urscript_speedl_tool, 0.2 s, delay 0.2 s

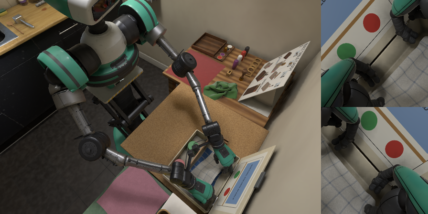R 133 869 108, 8 99 -7, 91 -10 -41, 28, tips 15 25 125, 23 68 126, 7 68 126, -10 41 65, -21 40 58. L 231 869 221, 8 100 -6, -55 9 83, 28, tips 15 -25 124, 24 -68 125, 7 -69 125, -10 -40 66, -21 -39 60. Base. Camera 926, -6 84 55, 100 7 0

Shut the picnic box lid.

speedl(in_tool([0.002, 0.003, -0.011, 0.00, 0.00, 0.00]), a=5) # right
rq_move(180) # right
set_thumb([0.000, 0.000, 0.000]) # right
set_index([0.000, 0.000, 0.000]) # right
set_middle([0.000, 0.000, 0.000]) # right
set_ring([0.000, 0.000, 0.000]) # right
set_little([-0.001, -0.005, 0.005]) # right
speedl(in_tool([-0.001, -0.002, -0.015, 0.03, 0.01, 0.00]), a=5) # left
rq_move(179) # left
set_thumb([0.000, 0.000, 0.000]) # left
set_index([0.000, 0.000, 0.000]) # left
set_middle([0.000, 0.000, 0.000]) # left
set_ring([0.000, 0.000, 0.000]) # left
set_little([0.000, 0.000, 0.000]) # left
set_base([0.000, 0.000, 0.00])
